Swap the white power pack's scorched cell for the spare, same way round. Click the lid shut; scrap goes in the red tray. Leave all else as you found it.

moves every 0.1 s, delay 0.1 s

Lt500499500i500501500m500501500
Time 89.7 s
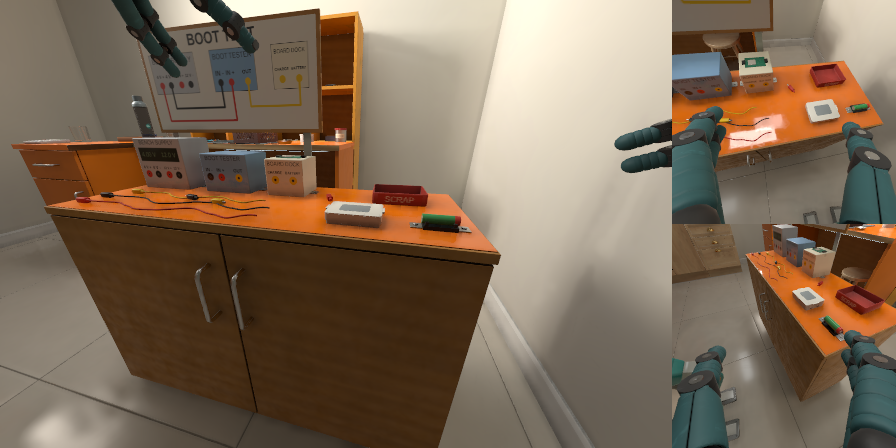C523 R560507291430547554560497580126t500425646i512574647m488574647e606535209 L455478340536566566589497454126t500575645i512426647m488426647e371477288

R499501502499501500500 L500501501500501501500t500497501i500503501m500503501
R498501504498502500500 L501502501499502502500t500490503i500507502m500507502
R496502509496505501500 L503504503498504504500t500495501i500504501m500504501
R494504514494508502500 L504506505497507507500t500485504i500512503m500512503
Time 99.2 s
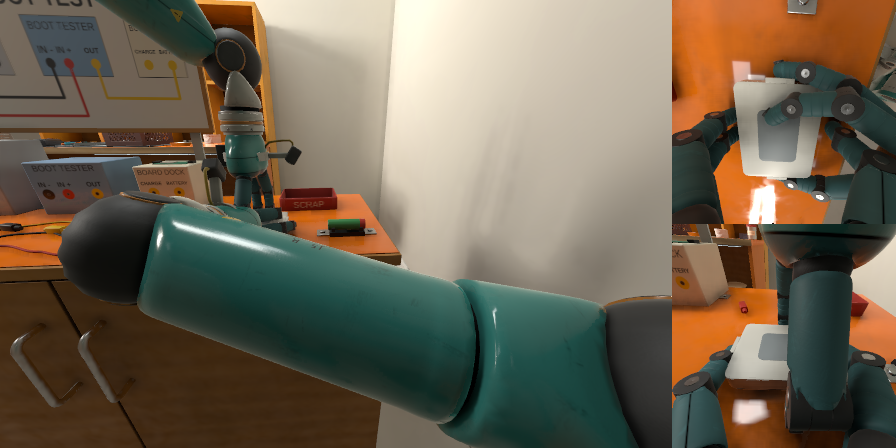C522 R465536340494531595599490510087t500444648i512530646m488567648e539527265 L466537340500600501508501400091t500555645i512446647m488446647e410438313

R500498500i500494499 L500500500
Rt500536495
Rm500466504
R500499500t500533495i500496499m500466504
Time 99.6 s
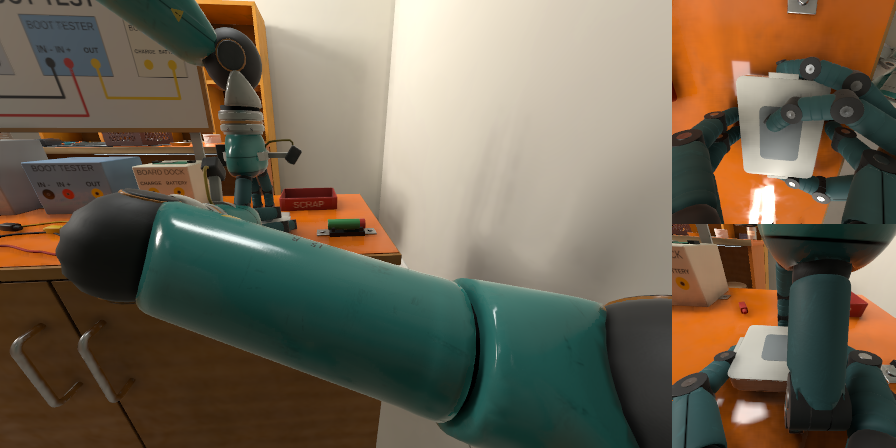C522 R465536340494531595599490509083t500448646i512527645m488568645e540527264 L466537340500600500508500400091t500555645i512446647m488446647e410438313

Rt500531497i500498500m500468505
R500499500t500529497i500499500m500469505
Rt500527498i500501501m500470505 Li500501500
Rt500525498i500502501m500471505
Rt500524498i500503500m500472505
Ri500503500
R500500499502499500500t500523499i500504501m500473505 Lm500501500
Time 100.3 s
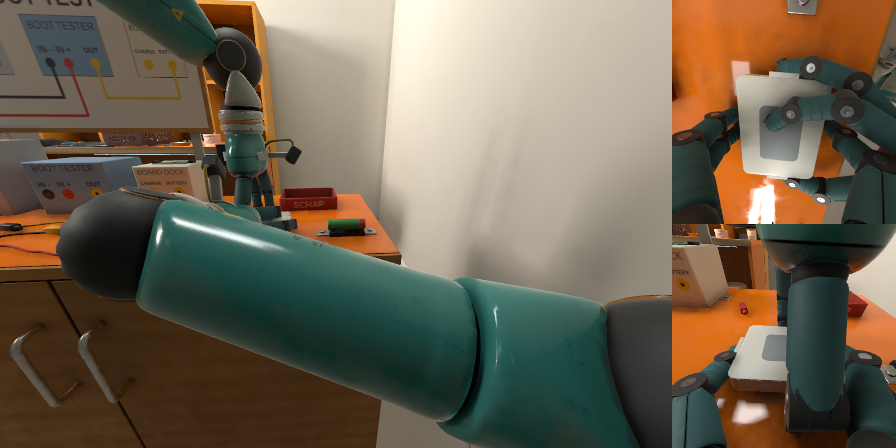C522 R465536340494531595599490509084t500448646i512528645m488569645e540527264 L466537340500600500508500400091t500555645i512447647m488446647e410438313

R500500497504496499500i500503501m500472505e507508492
R501501496505495499500t500525498i500502501m500471505 Lt500492500i500508500m500508500
Ri500501500 Lt500488500i500512500m500512500
Li500512500m500512500
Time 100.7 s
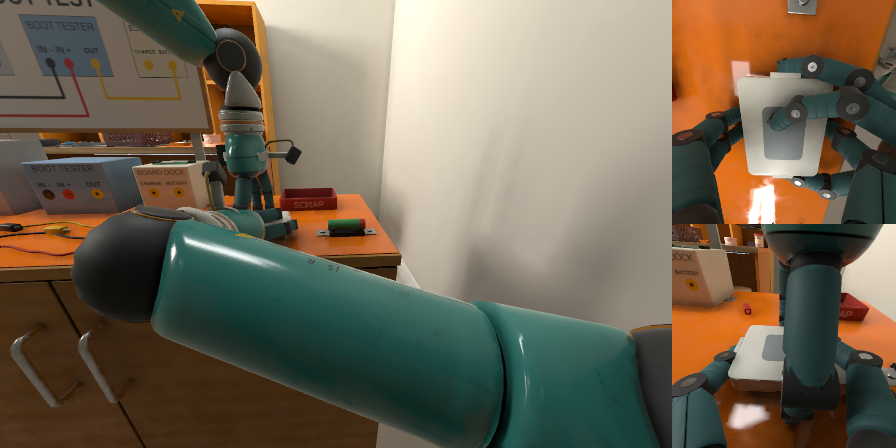C522 R465536339489526596598489514084t500448646i512529646m488569645e542530262 L466537340500600500508500400079t500548645i512452647m488452647e410438313

Ri500500501m500470505 Lt500501500i500512500m500512500
Rt500526498i500499500 Lt500499500i500505500m500503500
Rm500469505 Lt500483499i500514499m500512499
Lt500468495i500522497m500521497
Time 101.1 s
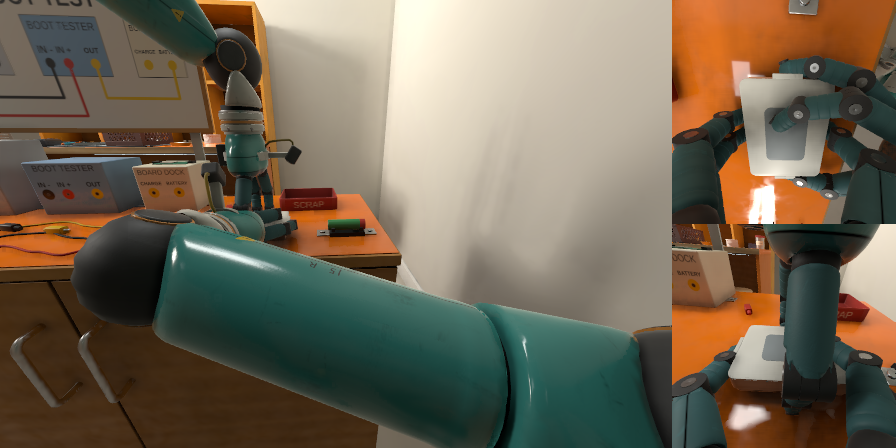C522 R465536339490526596598489514084t500448646i512529646m488569645e542530262 L466537340500600500508500400073t500547646i512457647m488457647e410438313

Lt500465493i500526496m500525496
Lt500463491i500531494m500530495
Li500532494m500530494
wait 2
R500499500
R500497500501500500500
R500495500
R500493500502500501500
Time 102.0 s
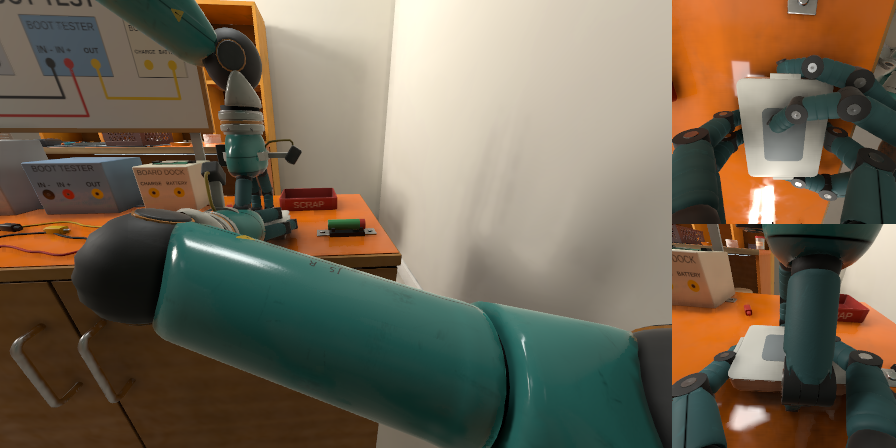C522 R465536339490525596598489514084t500448646i512529646m488569645e542530262 L466537340500600500508500400070t500544645i512457646m488458646e410438313

R500491500503500501500
R499490499504500500500 L499502500
R500492500503500500500t500525498i500501500
R500495500502500500500
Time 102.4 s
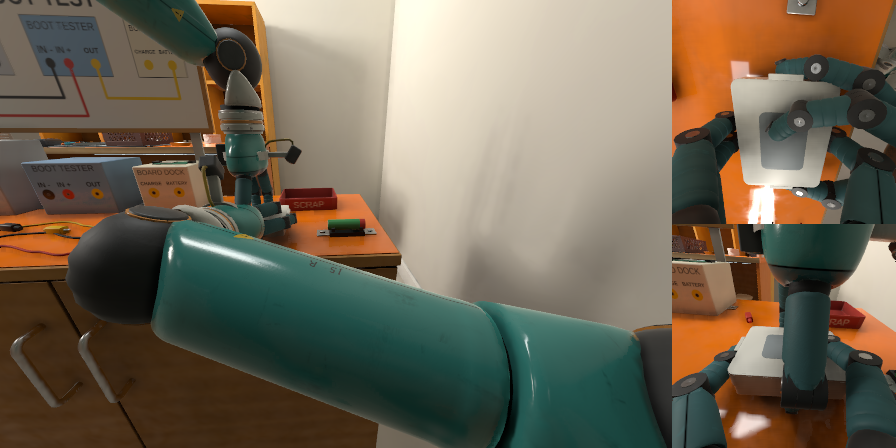C522 R465532339490521597599489513083t500448646i512528646m488568645e542530263 L466537340500600500508500400066t500543645i512459646m488459646e410438313

R501495500502500500500
R500495499502500500500m500468505
R500496499502500500500
R500497500
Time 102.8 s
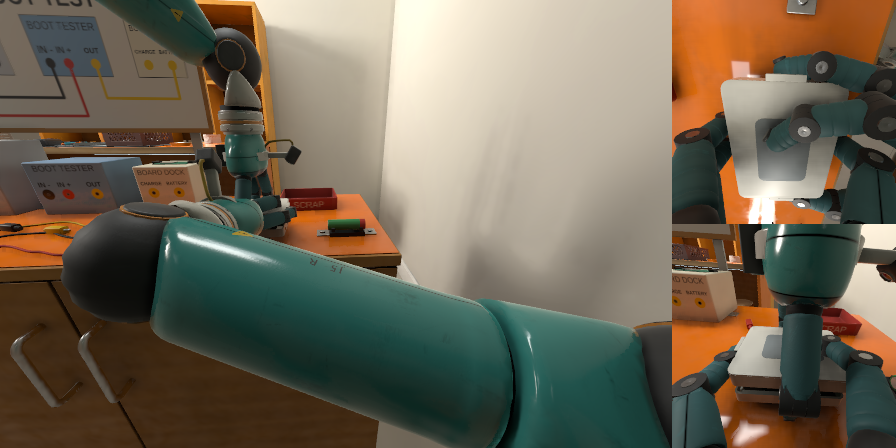C522 R465530339489518598599489513083t500448646i512529645m488568645e543530263 L466537340500600500508500400067t500543645i512459646m488459646e410438313

R500498500501500500500
hold
R500501500
hold
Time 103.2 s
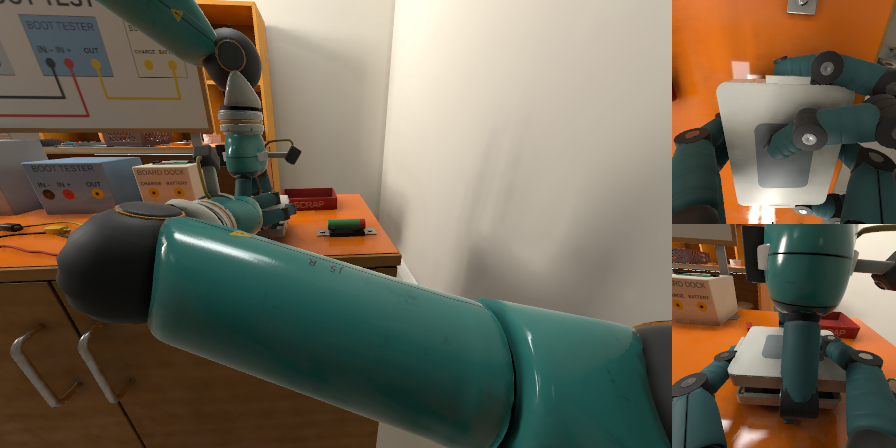C522 R465529339489517598599489513083t500448646i512529645m488568645e543530263 L466537340500600500508500400067t500543645i512459646m488459646e410438313

hold
hold
R500500500497500500500 L500501500t500482497i500515498m500515498
R500499501494500499500 Lt500501500i500500501m500501500
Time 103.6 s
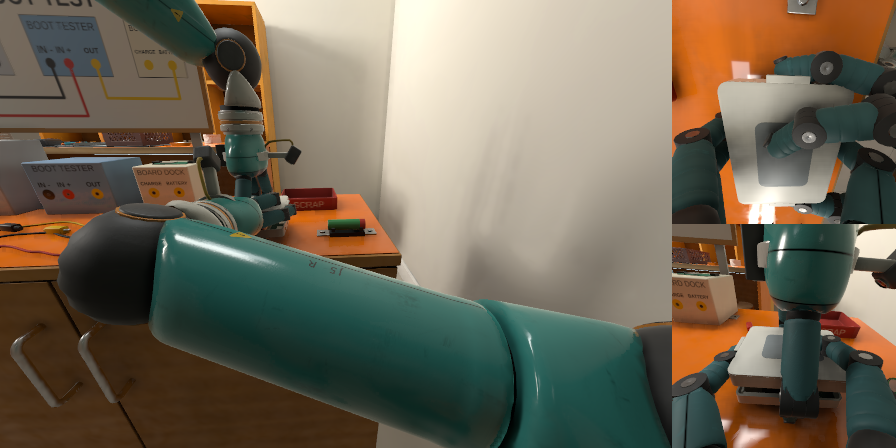C522 R465529339489517598599489513083t500448646i512529645m488568645e543530263 L466537340500600500508500400067t500543645i512459646m488459646e410438313

R500498501494500499500 L500502500t500501500i500498500m500498500
R500499501494500500500 Lt500501500i500497500m500497500
R500500500496500500500 L500501500500500499500t500502500i500495500m500496500
Rm500467505 L499499500500500497500t500506500i500490500m500491500
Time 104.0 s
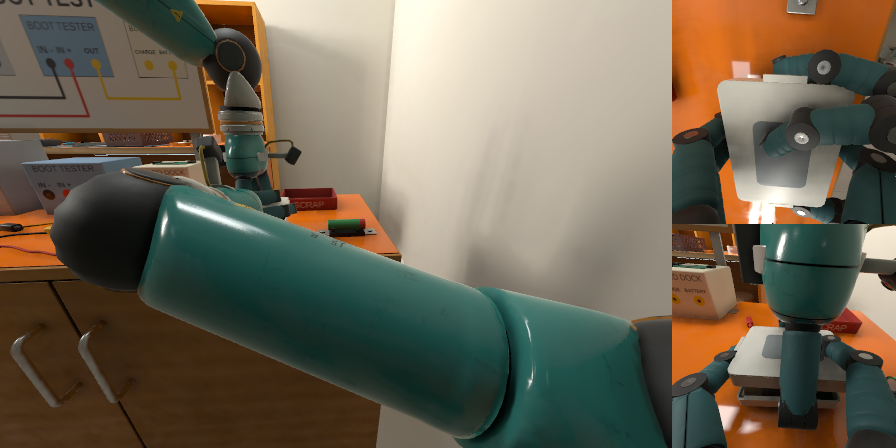C522 R465529339490526596598489514083t500448646i512529645m488568645e541529263 L466537340500600501508501400073t500547645i512457646m488457646e409438313

L499494500500499495500t500509500i500487500m500487500
L499489500500499494500t500506500i500492500m500490500
L498484500500498494500t500502500i500497500m500496500
L498481500500498493500
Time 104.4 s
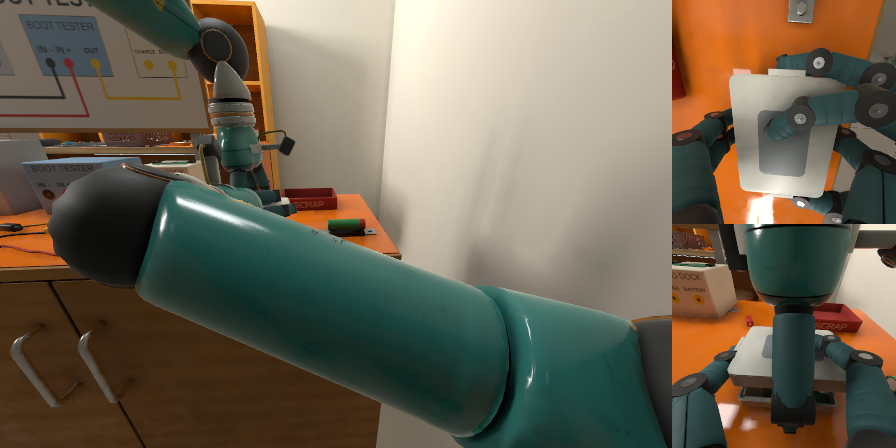C522 R465529339490526596598489514083t500448646i512529645m488568645e541529263 L466533340509600501510500400091t500555645i512446647m488446646e403438310

L499483500500499494500m500501500
L499487499500499496500
L499493500
hold
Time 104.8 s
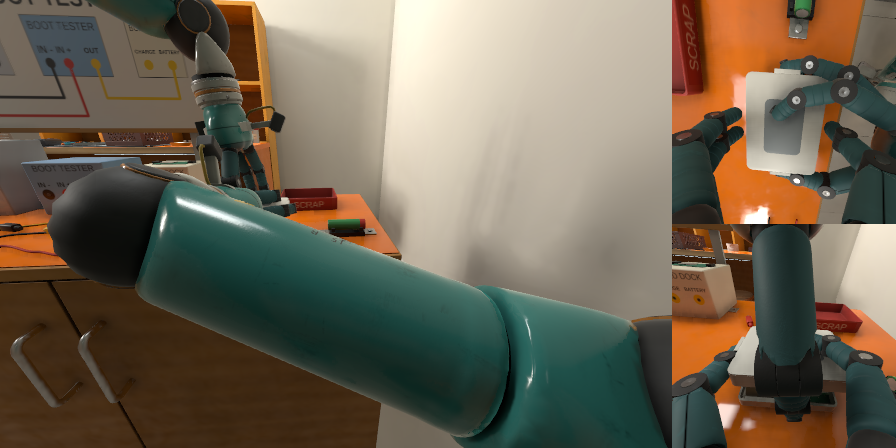C522 R465529339490526596598489514083t500448646i512529645m488568645e541529263 L465527339515599501511500401090t500554645i512446647m488446646e397439306

hold
Lt500496500i500504500m500505500
Lt500488500i500512500m500513500
Li500512500m500513500
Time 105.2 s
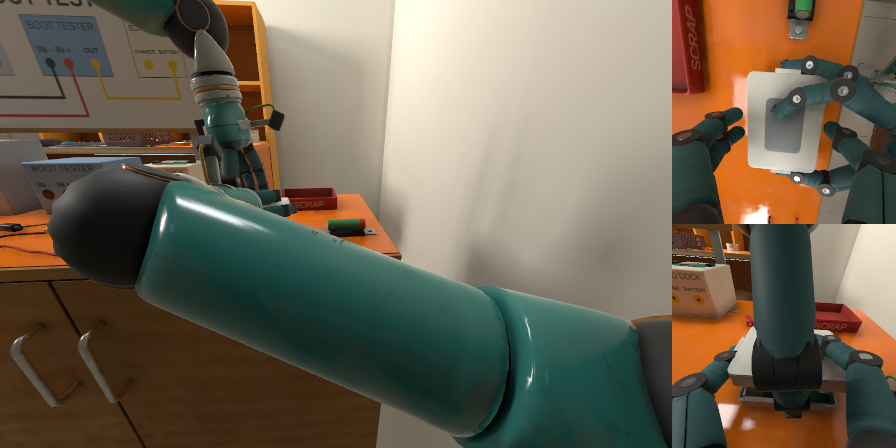C522 R465529339490526596598489514083t500448646i512529645m488568645e541529263 L465527340515599501511500401081t500550645i512451647m488451646e397439306

Lt500492500i500512500m500512500
Lt500499501i500503500m500505500
Lt500484499i500513499m500515499
Lt500469495i500523497m500524497
Lt500466493i500526496m500527496
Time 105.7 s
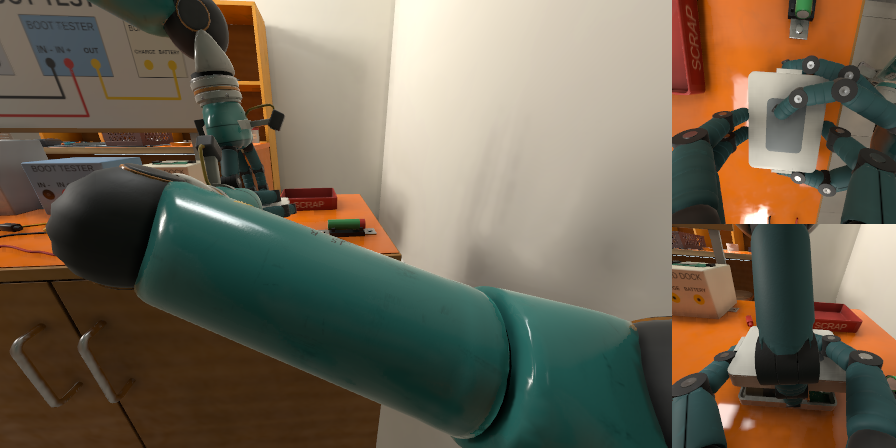C522 R465529339490526596598489514083t500448646i512529645m488568645e541529263 L465527340515599501511500401073t500546646i512456647m488456647e397439306

Lt500463491i500530495m500531494
Li500530494m500532494
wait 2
Rt500512500m500483504
Rt500501500m500500501
Rt500499500i500502500m500501500
Rt500498500i500503500m500502500
Rt500497500i500505500m500502500
Rt500493500i500515501m500505501
Rt500487500i500535500m500504502
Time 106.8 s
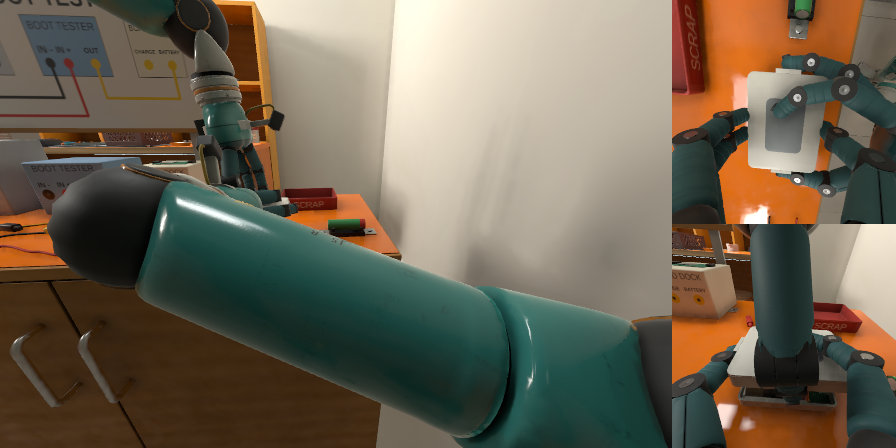C522 R465529339490526596598489514092t500443646i512531645m488574644e541529263 L465527340515599501511500401072t500545645i512456647m488456647e397439306

Ri500541498m500501503
Rt500493500i500527499m500497503
Ri500509500m500494504
Ri500499501m500492504
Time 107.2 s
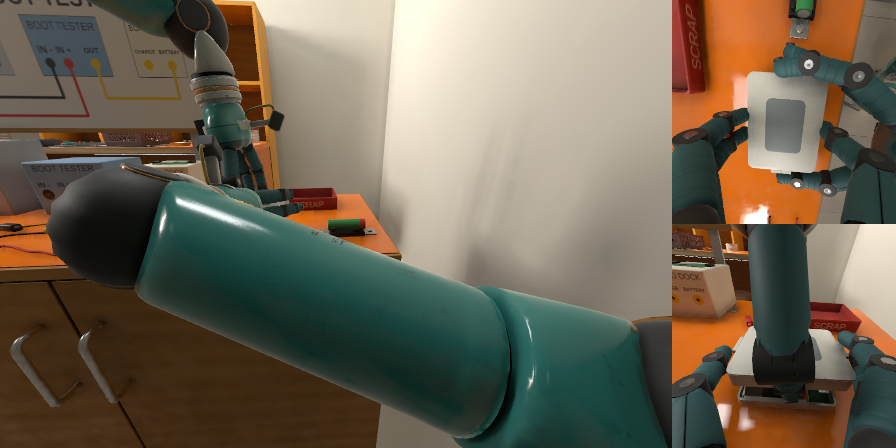C522 R465529339490526596598489513126t500431646i512571646m488580645e541529263 L465527340515599501512500401072t500545645i512456647m488456647e397439306

Rm500491504
R499499499m500490504
R500499496m500490503
R502499490m500491503
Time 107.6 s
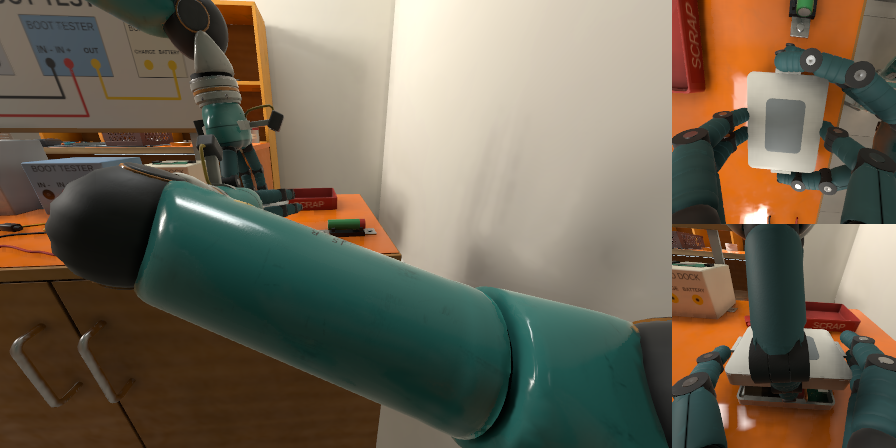C522 R465529339490526596599489513125t500431646i512569646m488577646e542529263 L465528340515599501512500401072t500545645i512456646m488456647e397439306

R504498483m500493502
R504496478499500500500i500499500m500499500e505506494 L500497500
R504496477498501500500t500509502i500492502m500496501e503505495 L498494500
R503497482496501499500t500519504i500484504m500489503 L495488499500500499500
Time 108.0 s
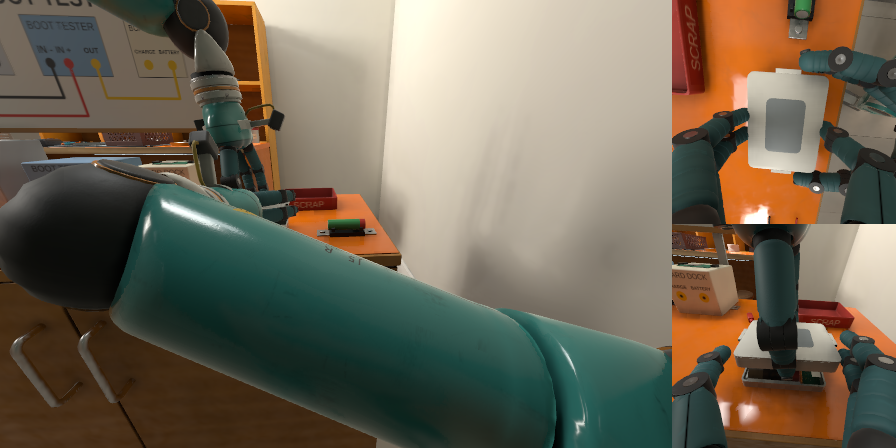C522 R467527331489527596598489514120t500431646i512568647m488569648e544532260 L465527340515599501511500401072t500545645i512456646m488456647e396439305

R501497490494501498500t500500499i500498500m500501498 L492481499500500498500
R499498497492501498500t500497497i500500498m500496497 L486477499501500496500
R499499502490501498500t500494497m500497497 L480479499501501493500
R499499506490501498500t500501499i500499499m500493499 L474484498501501490500
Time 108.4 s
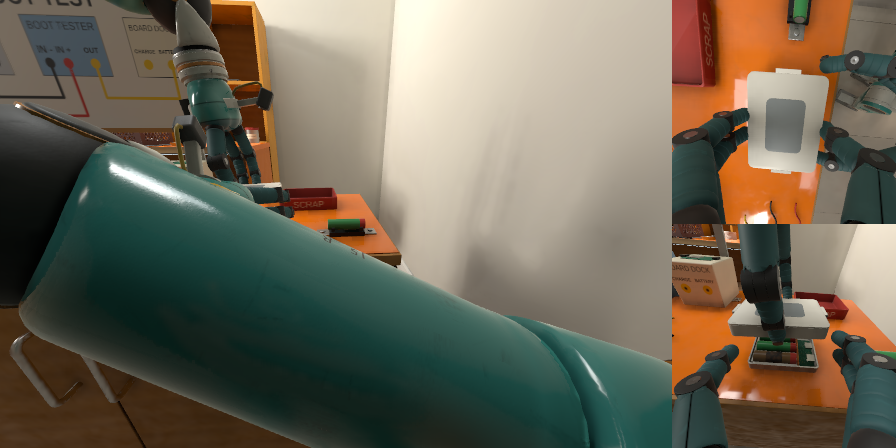C522 R467527327491537593598488514108t500437646i512561647m488563648e540531260 L461518339520598502511500401072t500545645i512456646m488456647e386442298

R499499507490500498500t500504500i500496500m500497499 L470489498501501486500
R499500506490501498500t500506500i500495500m500496500 L468493498501501483500e464532459
R499500506490501498500t500504500i500495500m500497500 L467495498501501482500
R500499506490501498500t500503500 L466496498501501483500
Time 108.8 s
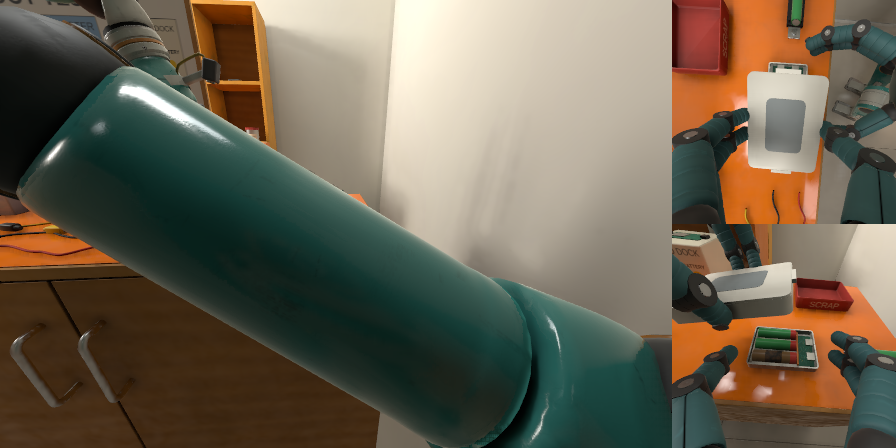C522 R467527330494551586598488515099t500441646i512557647m488557647e535528261 L448514338541591504510500400072t500545645i512456646m488456647e371456281

R500499505491501498500i500499500m500499500 L467496497502501482500
R499500504494500498500t500509501i500492501m500492501e494491506 L469497498502501483500
R500500503496500499500t500501500i500499500m500499500 L472497498501501485500
Rt500507500i500494500m500495500 L479498499501501489500
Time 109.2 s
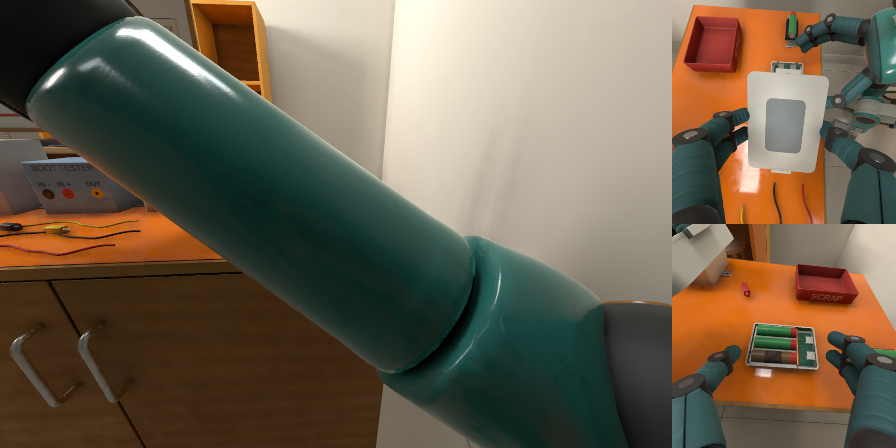C522 R467527332496560580598486516089t500446646i512552647m488553647e532525263 L435511337563578505508500400072t500545645i512456646m488456647e365468266

R500500500499500500500t500497499i500503499m500503499 L486499499501500493500
L492499499500500496500
Ri500504500
Rt500498500
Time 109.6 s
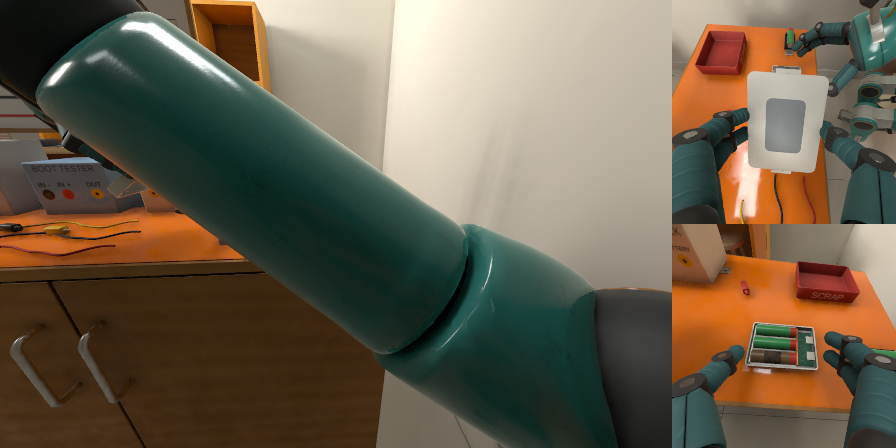C522 R467527332496562579598487516092t500445645i512554646m488554647e532525263 L430511337571571506508500400072t500545645i512456646m488456647e364472263

hold
hold
hold
R499501501t500503500i500497500m500497500
R499502501499500500500t500508500i500496500m500495500
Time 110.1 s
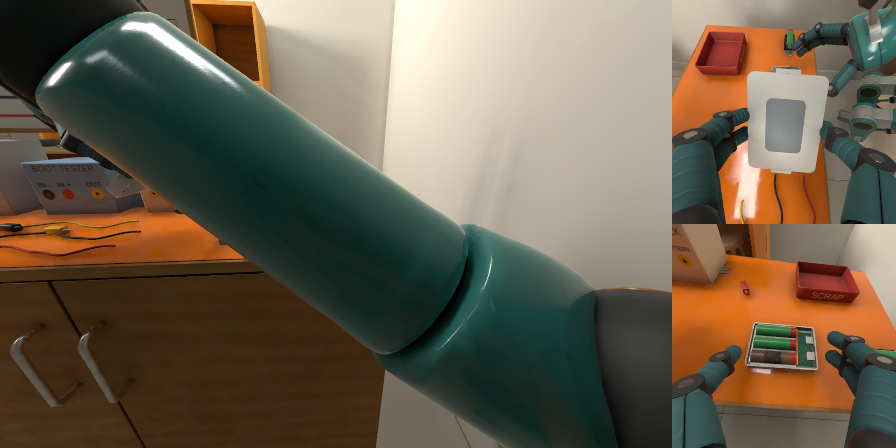C522 R467527332496561579598487516093t500444645i512555647m488554646e532525263 L430511337570571505508500400072t500545645i512456646m488456647e364472263

R499503501t500504500i500497500m500496500
R498503502498500500500t500505500i500496500m500496500
R497504502t500515500i500487500m500488500
R497504502498500500500t500501500i500495500m500494500
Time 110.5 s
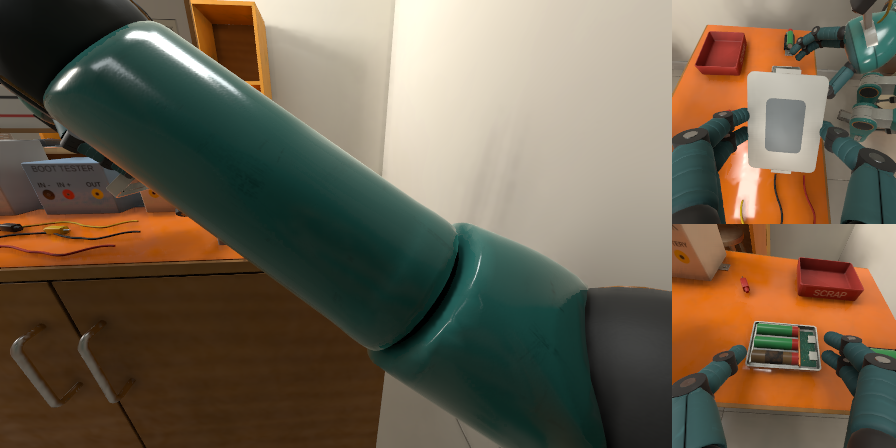C522 R466528333496563577598487516077t500453646i512548647m488548646e531525263 L430511337570571505508500400072t500545645i512456646m488456647e364472263

R498505502498500500500t500499500i500496500
R498505502498499500500t500497500i500497500m500498500
R498505502498499500500t500501500
R497505502498500501500t500503500
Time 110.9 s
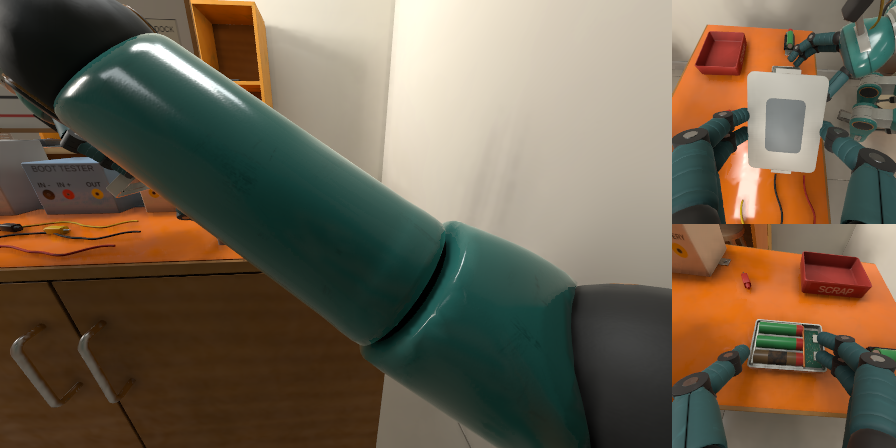C522 R465531333495566575598488517072t500453646i512543647m488543646e530524263 L430511337570571505508500400072t500545645i512456646m488456647e364472263

R497505502t500501500i500499500
R498506502499500500500t500509499i500493499m500492499
R500507501t500503500i500499500m500499500
R500507500t500507500i500496500m500496500
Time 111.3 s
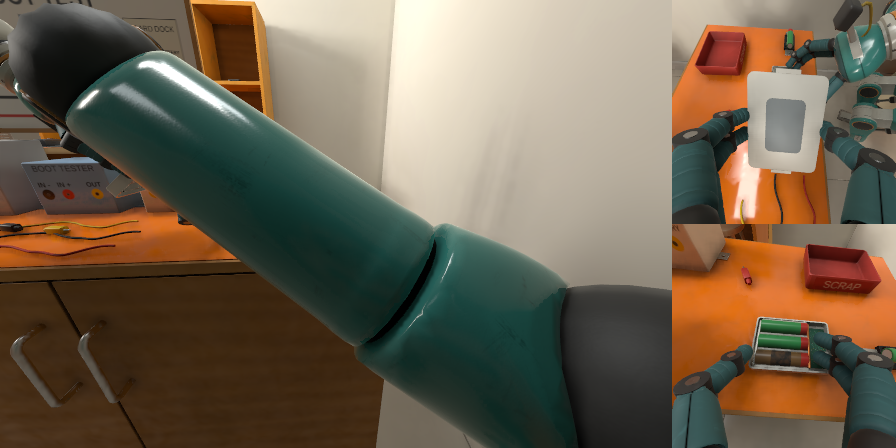C522 R464533334495567574598488517062t500459645i512538646m488538646e530524263 L430511337570571505508500400072t500545645i512456646m488456647e364472263

R500506500t500498500i500503500m500503500
R500504500
Rt500497500i500503500m500503500
R501503500t500497500m500501500
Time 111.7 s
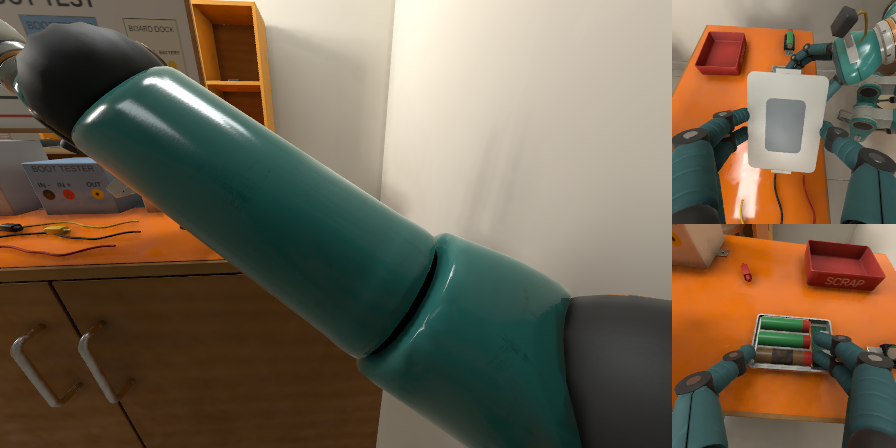C522 R464535334495567574598489517065t500459645i512541646m488541646e530525262 L430511337570571505508500400072t500545645i512456646m488456647e364472263

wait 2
Rt500504500i500496500m500496500
Rt500500501i500495500m500495500
Ri500495500m500495500
Ri500495500m500500501
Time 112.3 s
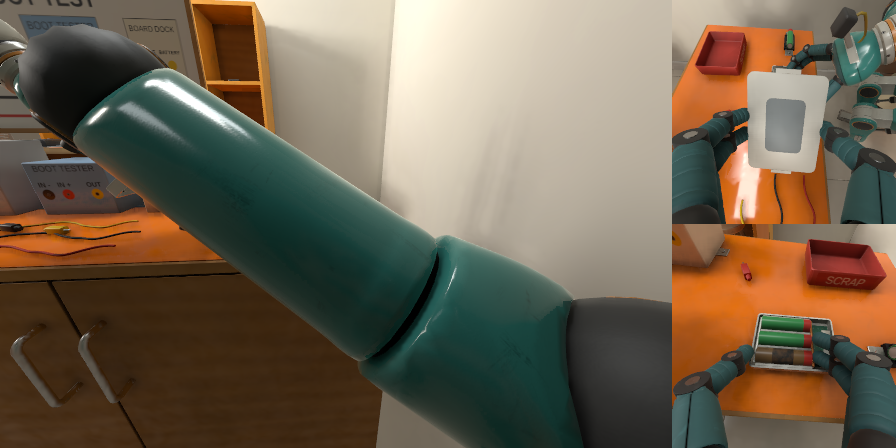C522 R464535334494567574598489517065t500456646i512537647m488539646e530525262 L430511337570571505508500400072t500545645i512456646m488456647e364472263

Rt500503500i500499500m500499500
Rt500508499i500498500m500496500
hold
Ri500498500
Rt500505500m500495500
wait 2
R501501501
R501499501
R501494500500499500500
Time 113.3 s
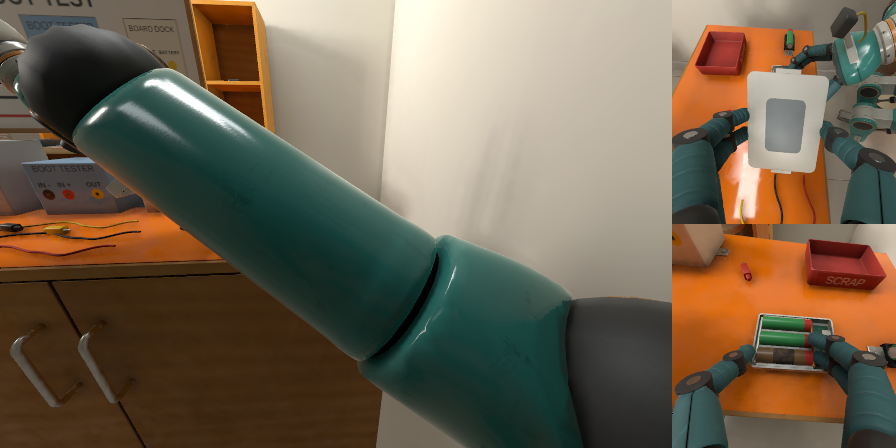C522 R464535334495567574598489517061t500459645i512534647m488540647e530525262 L430511337570571505508500400072t500545645i512456646m488456647e364472263

R501488501500498500500t500506499i500498499m500493499e502495507
R502484507500496499500t500506499i500497499m500493499
R505483514499494499500t500505500i500496500m500494500
R510484524499493500500t500505500i500496500m500495500
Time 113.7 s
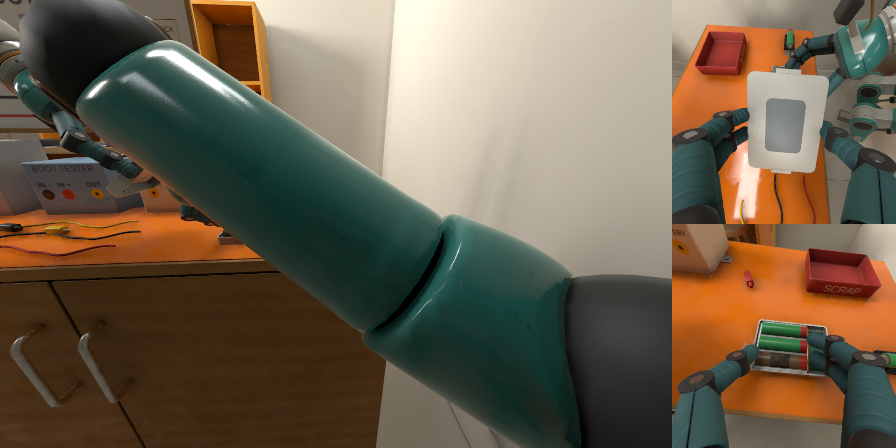C522 R465529336492567574597488522050t500465645i512532646m488533646e531522266 L430511337570571505508500400072t500545645i512456646m488456647e364472263

R514487533500493500500t500500501i500502501m500500501
R510493525500495500500
R504498510m500502500
hold
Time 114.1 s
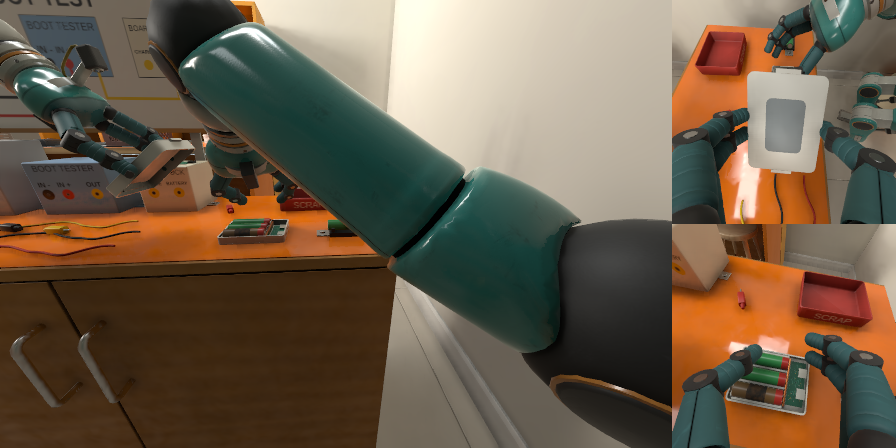C522 R469525346486568572595489529048t500467645i512532647m488532647e534520270 L430511337570571505508500400072t500545645i512456646m488456647e364472263

R500500500
R500501499t500497500i500503500m500503500
R499502496500501500500t500499500i500501500m500501500
R496503492500502500500t500495500i500505500m500505500
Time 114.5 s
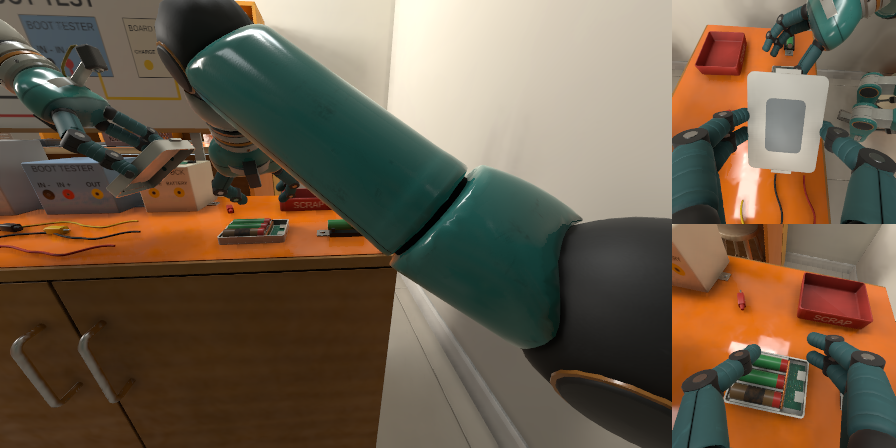C522 R469525346486568572595489529052t500465646i512534647m488534647e534520270 L430511337570571505508500400072t500545645i512456646m488456647e364472263

R494504488500503500500t500499500i500501500m500501500
R494505485500504500500t500493500i500507500m500507500
R494506484500505500500t500499500i500501500m500501500e496503495
R494506484500505500500t500494500i500506500m500506500e497501498
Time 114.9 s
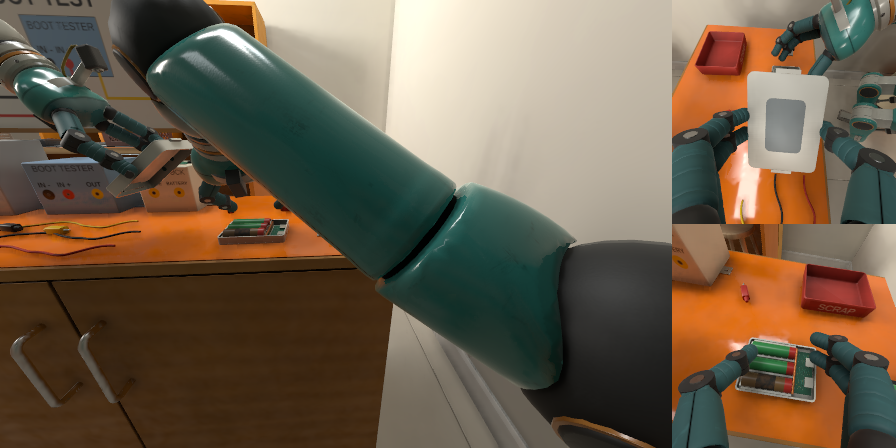C522 R466528340490568573596489524061t500460646i512538647m488538647e532522267 L430511337570571505508500400072t500545645i512456646m488456647e364472263

R494505485501505500500e496502496
R494505487
R496504491500502500500m500502500
R498502495500502500500
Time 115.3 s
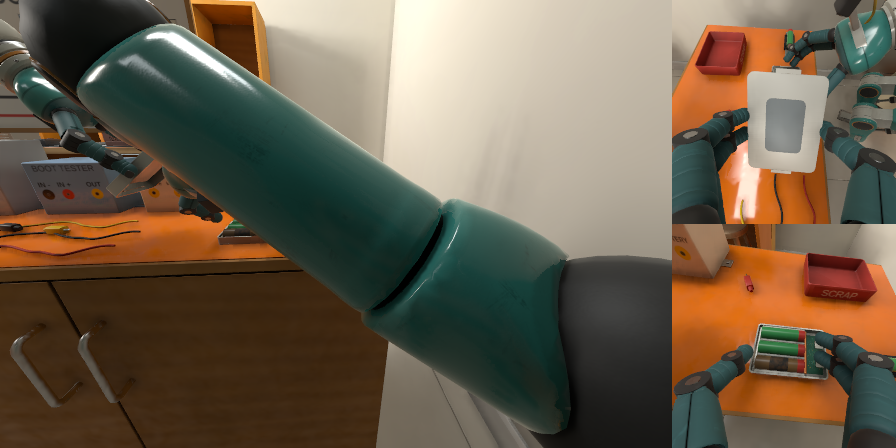C522 R464529335493567574597489519068t500456646i512542647m488542647e531522266 L430511337570571505508500400072t500545645i512456646m488456647e364472263

hold
hold
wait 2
R501502500t500501500i500499500m500499500
R501505500t500505500i500497500m500496500
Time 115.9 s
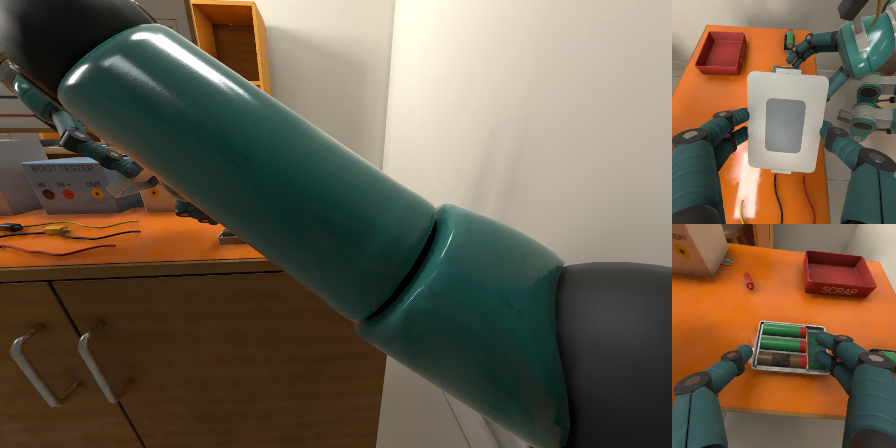C522 R464530334494567574598489518069t500456646i512542647m488542647e530523265 L430511337570571505508500400072t500545645i512456646m488456647e364472263

R501507501t500501500i500499500m500499500
R501509501
R500509500
R500508500
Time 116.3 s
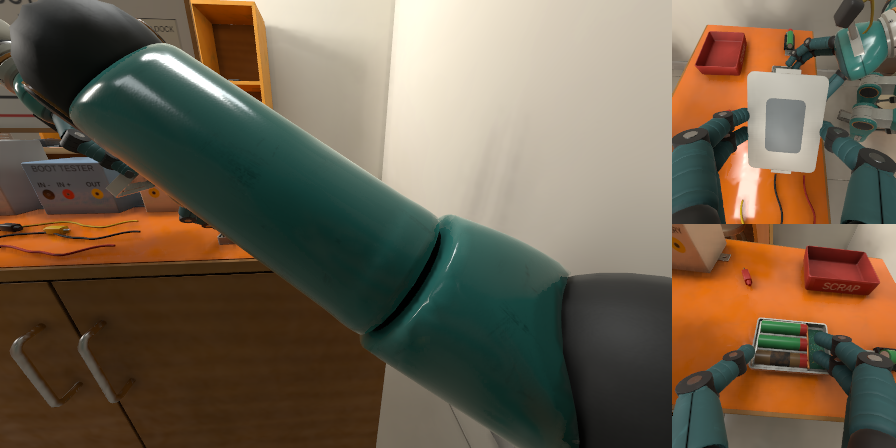C522 R464533334494567574598489518066t500458646i512541647m488541647e531524264 L430511337570571505508500400072t500545645i512456646m488456647e364472263

R500506500
R500504500
R501504500
hold
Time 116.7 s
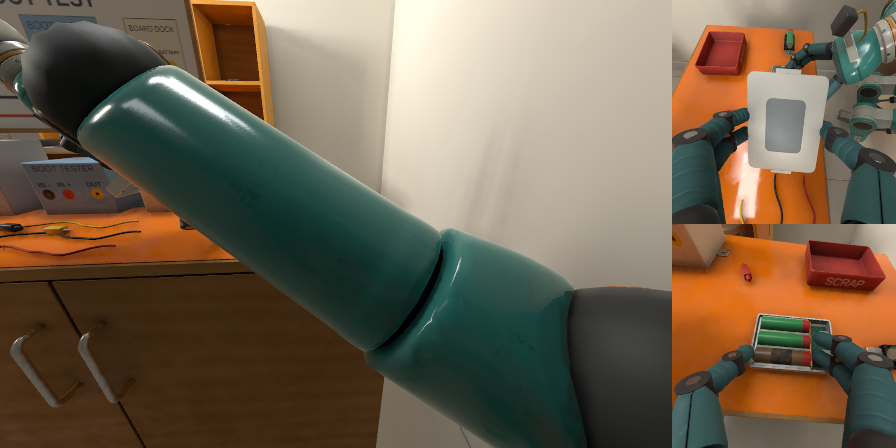C522 R464535334494567574598489518066t500457645i512541647m488541647e531525263 L430511337570571505508500400072t500545645i512456646m488456647e364472263

hold
hold
R501502500499501499500
Rt500501500
hold
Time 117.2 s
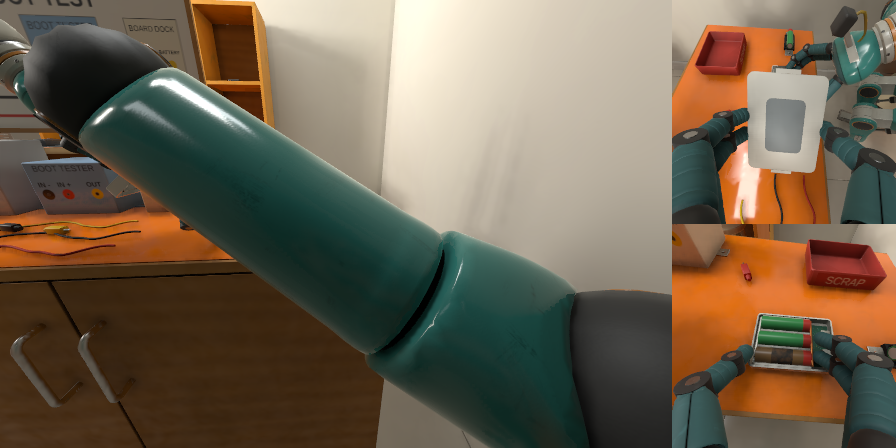C522 R464535334494567574598489517067t500457645i512541647m488541647e531525263 L430511337570571505508500400072t500545645i512456646m488456647e364472263

hold
R501501501i500499500m500499500
Rt500500501i500495500m500495500
Rt500500501
Ri500495500m500499500
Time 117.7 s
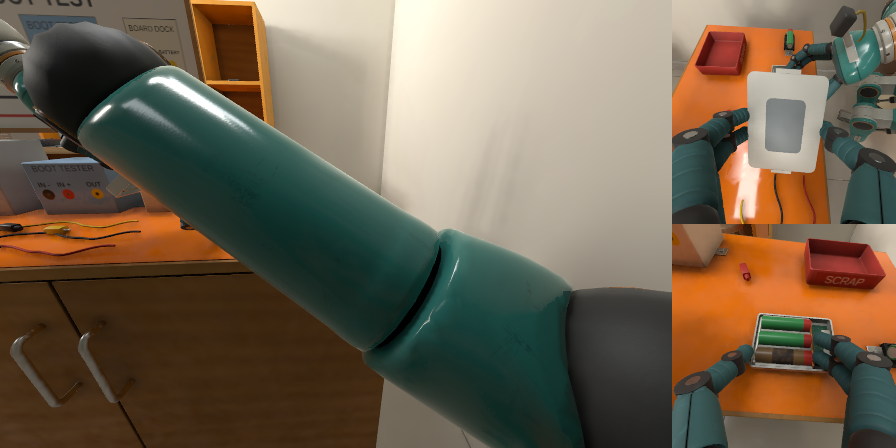C522 R464535334495567574598489517065t500456646i512538647m488539647e531525263 L430511337570571505508500400072t500545645i512456646m488456647e364472263

Rt500501500i500499500
Rt500505499i500498499m500497499
Rt500506499i500497499m500495499
Rt500506499m500494499
Ri500498500m500494500
Rt500506500i500497500m500493500
hold
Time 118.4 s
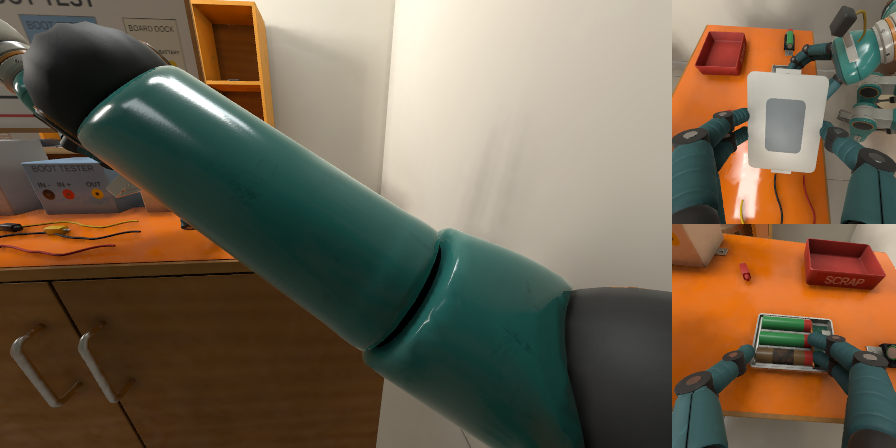C522 R464535334495567574598489517059t500459645i512532646m488539647e531525263 L430511337570571505508500400072t500545645i512456646m488456647e364472263

Rt500506500
R500501500
hold
R500500500
hold
R500500500t500506499i500498500m500492499
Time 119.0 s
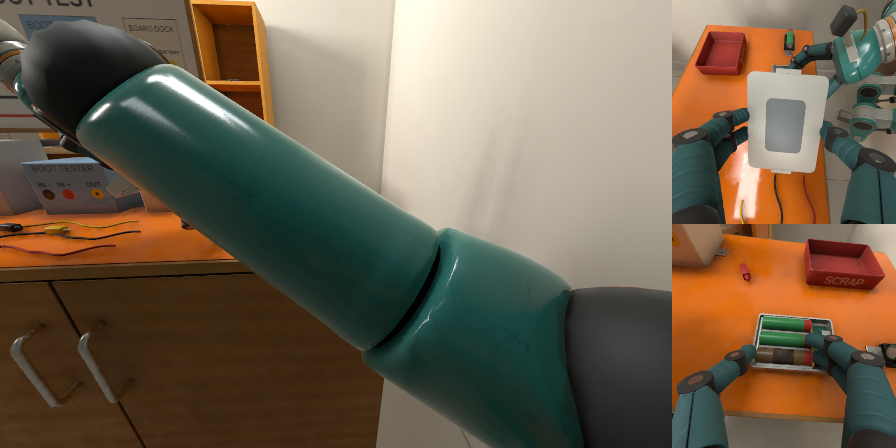C522 R464534334495567574598489517057t500461645i512531646m488539647e530525263 L430511337570571505508500400072t500545645i512456646m488456647e364472263

hold
R500500500
hold
hold
R500499500
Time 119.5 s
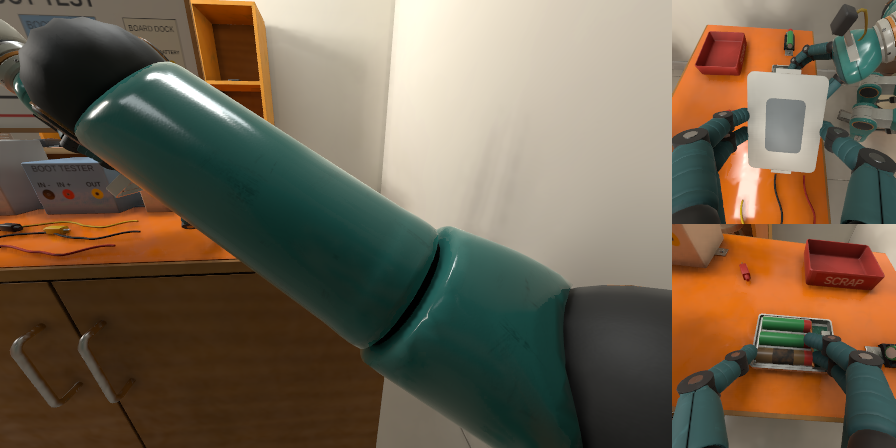C522 R464534334495567574598489517056t500461645i512529646m488539647e530524263 L430511337570571505508500400072t500545645i512456646m488456647e364472263

R500498500
R500496500
R500495500
R500495500
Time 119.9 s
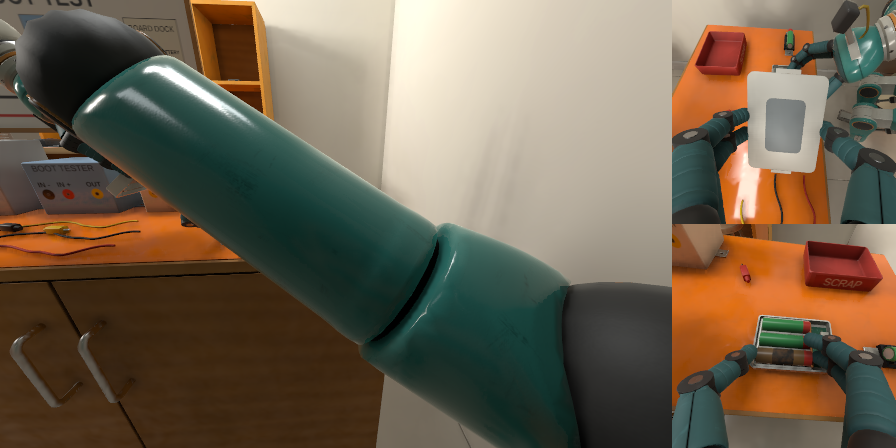C522 R464533334495567574598489517055t500462645i512529646m488539647e530524264 L430511337570571505508500400072t500545645i512456646m488456647e364472263

R500495500
R500494500
R500494500
Re502497504
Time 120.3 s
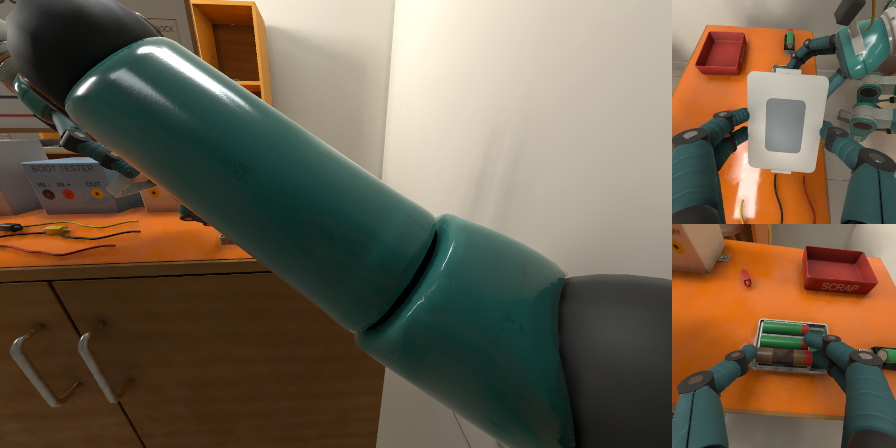C522 R464531334495567574598489517055t500462645i512529646m488539647e529523264 L430511337570571505508500400072t500545645i512456646m488456647e364472263

hold
hold
hold
R500497500500499500500
R501494502500498500500
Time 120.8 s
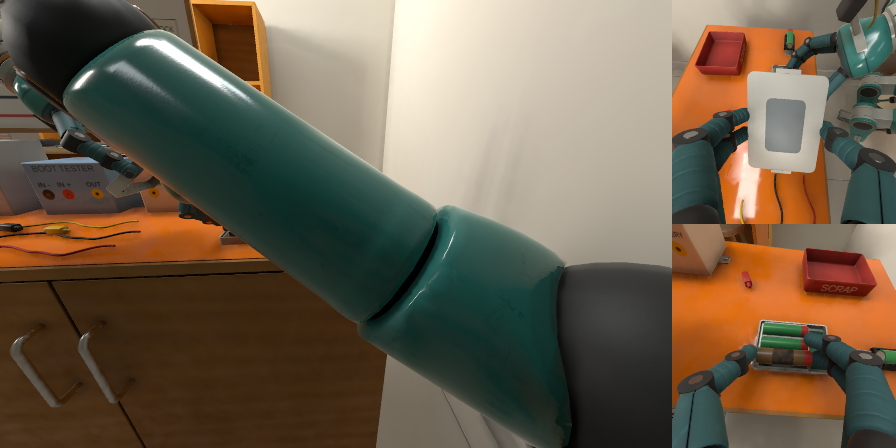C522 R464530334495567574598489517055t500462645i512529646m488539647e530523265 L430511337570571505508500400072t500545645i512456646m488456647e364472263

R503491507500496500500
R506489514500494500500
R510489525500493500500
R513490534500492499500
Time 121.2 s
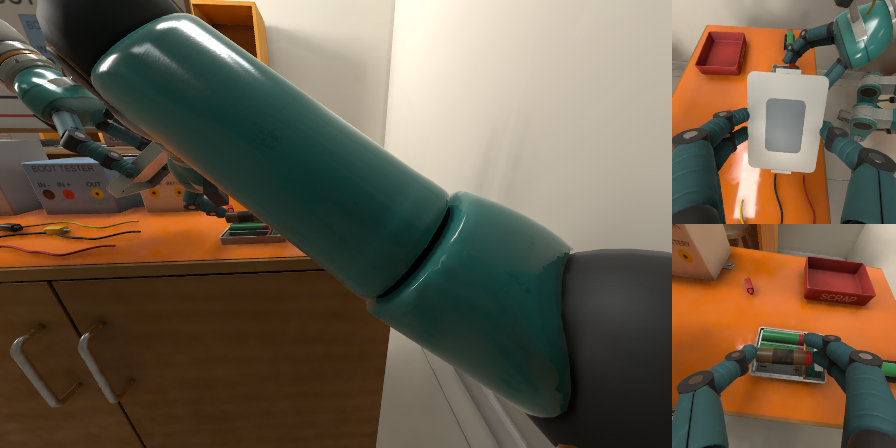C522 R466527337491567573597489523055t500462645i512529646m488539647e532522267 L430511337570571505508500400072t500545645i512456646m488456647e364472263

R516493541500492499500e516486519
R518495546500492500500e518484520
R519498548500492500500e517483519
R518501547500492500500e514482518
